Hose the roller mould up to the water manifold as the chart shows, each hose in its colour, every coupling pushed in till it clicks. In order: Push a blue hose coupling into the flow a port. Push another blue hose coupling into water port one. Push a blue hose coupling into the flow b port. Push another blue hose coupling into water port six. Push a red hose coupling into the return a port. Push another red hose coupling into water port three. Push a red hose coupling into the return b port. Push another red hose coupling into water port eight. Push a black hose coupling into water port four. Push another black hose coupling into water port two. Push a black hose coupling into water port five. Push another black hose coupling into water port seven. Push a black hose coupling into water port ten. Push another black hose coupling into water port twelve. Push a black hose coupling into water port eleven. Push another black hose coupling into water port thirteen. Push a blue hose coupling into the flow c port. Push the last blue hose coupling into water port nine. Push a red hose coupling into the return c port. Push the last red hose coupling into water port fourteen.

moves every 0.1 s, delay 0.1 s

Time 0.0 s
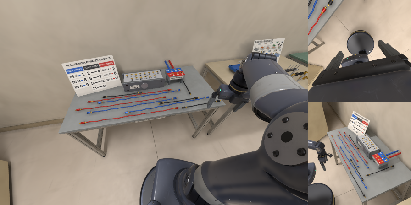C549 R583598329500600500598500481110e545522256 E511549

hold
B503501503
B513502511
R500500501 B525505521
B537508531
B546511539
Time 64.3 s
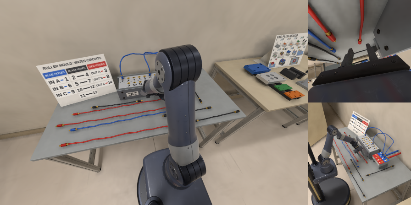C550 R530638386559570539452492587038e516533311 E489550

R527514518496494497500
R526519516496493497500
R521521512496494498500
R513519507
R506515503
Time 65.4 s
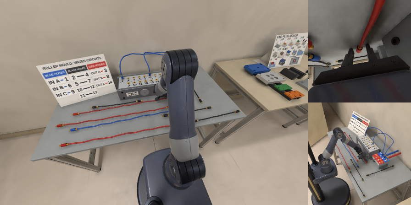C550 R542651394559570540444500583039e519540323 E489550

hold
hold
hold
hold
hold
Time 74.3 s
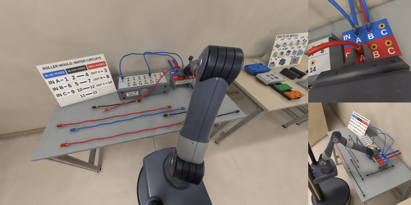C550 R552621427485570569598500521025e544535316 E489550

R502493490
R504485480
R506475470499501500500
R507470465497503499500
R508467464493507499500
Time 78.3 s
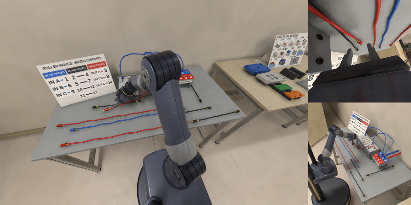C550 R431636363431571487518500402046e505539315 E489550

hold
R501499500
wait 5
R502499499
hold
hold
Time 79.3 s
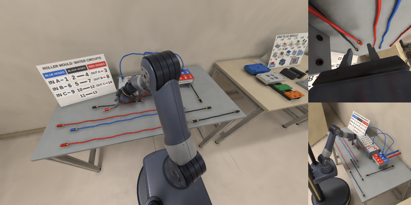C550 R432637363431571487518500402046e505539315 E489550

hold
R492503499500501501489
R482506498500502501500
R472510496500503500500
R466512495500503500500
R468517495500503500500
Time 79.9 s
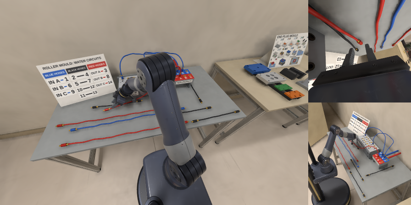C550 R422640362430571489515500401035e498543317 E489550

R474520496500503500500
R485519497
R494515499
R499509499
R501505499
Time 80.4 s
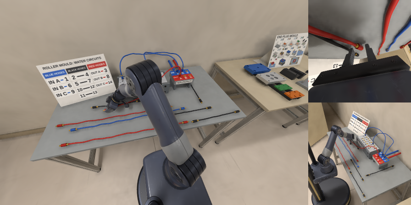C550 R412650360430571491512500401035e491549319 E489550

hold
hold
hold
R501501499500500500464
hold
hold
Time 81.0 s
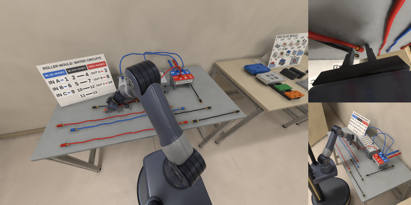C550 R412650360429570492512500401032e491549319 E489550

hold
hold
hold
hold
hold
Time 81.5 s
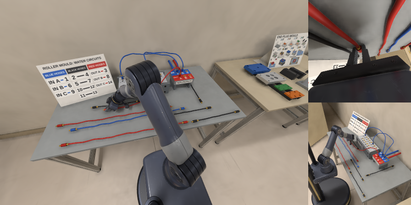C550 R412650360429570492512500401016e491549319 E489550

hold
hold
hold
R501490500500499499500
R501478500500498497500
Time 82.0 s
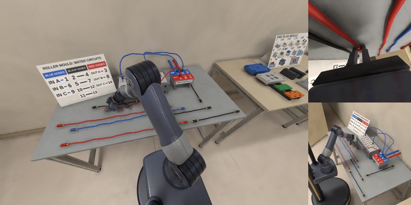C550 R412650360430571492512500401016e492548319 E489550

R500464500501494494500
R501458499502490491500
R502456500503488489500
R502458500503487488500
R503458501504486488500
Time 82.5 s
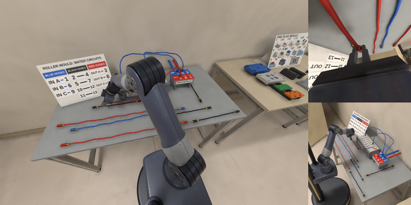C550 R412630360443580484527501404016e494542313 E489550

R505459502504486488500
R508458503505486488500
R510460504506487488500
R513461505506487489500
R515462506506486489500
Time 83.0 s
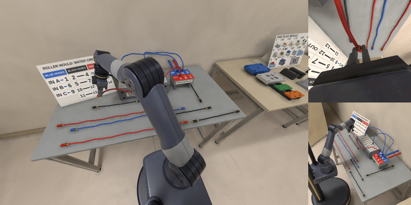C550 R416608362467593481551501414016e492543312 E489550

R517462507507486489500
R518463508508486490500
R520465509509486490500
R522465509509486491500
R522466509510487492500
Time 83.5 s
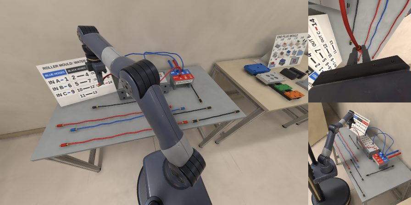C550 R426589367490599490572500430016e490545313 E489550

R521467509511487493500
R517473507510489495500
R514480505509491496500
R512483505508493497500
R512482504507493497500
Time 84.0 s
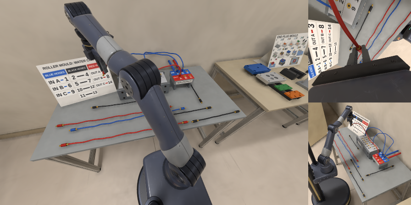C550 R435575371500600507585504447016e492542310 E489550

R512482505506493497500
R512482505506493497500
R512482505507493497500
R513481505507492496500
R516476507508490495500
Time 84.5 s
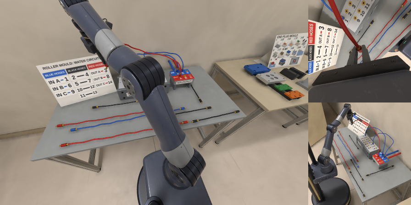C550 R440565374504598520591504459016e494539307 E489550

R520470510510488494500
R523469515510488494500
R523474522510489495500
R520485529511489496500
R516495534513487497500
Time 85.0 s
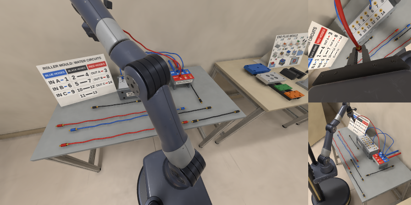C550 R451552383507592538598501480016e498537306 E489550

R510507536513486498500
R506516535513486499500
R502522533513486500500
R500524532514486501500
R499526533513487502500
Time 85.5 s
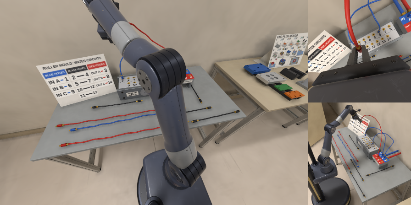C550 R454559402497581559600499505016e507532302 E489550

R500528536512488502500
R499532539508491502500
R499535540504495502500
R500538538502498501500
R502542532
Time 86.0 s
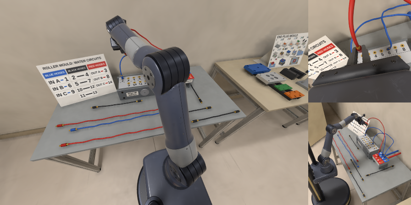C550 R453575423485571569598500521016e506537312 E489550

R505546518
R509549504
R511548489
R511547481
R508540482
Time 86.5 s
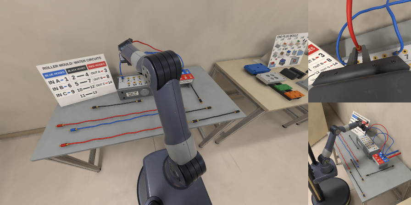C550 R457601427485570570598500521016e506538315 E489550

R505533488
R503522493
R502513497
R501506498
R501502499
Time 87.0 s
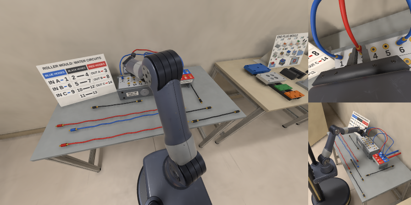C550 R458615423485570570598500521016e506539315 E489550

hold
hold
hold
hold
R501503499
R501506499
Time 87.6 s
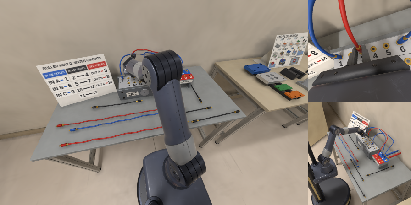C550 R458615423485570570598500521016e506539315 E489550

R501506499
R501504499
R501504499
R501504500
R501505500
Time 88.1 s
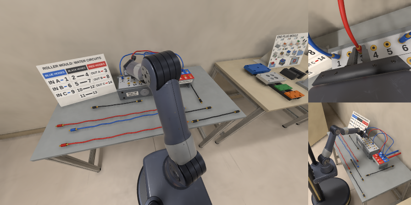C550 R458619423485570570598500521016e505540316 E489550

R501506499
R501506499
hold
hold
R501508500
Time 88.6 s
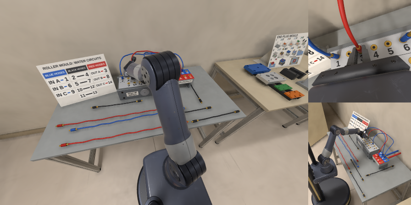C550 R458620423485570570598500521016e505540317 E489550

R501512500
R501515500
R501517500
hold
hold
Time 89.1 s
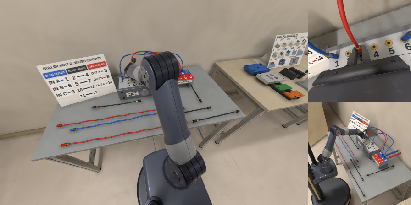C550 R458621423485568571598500521016e504541318 E489550

R501509499
R501507499
R501506499
hold
hold
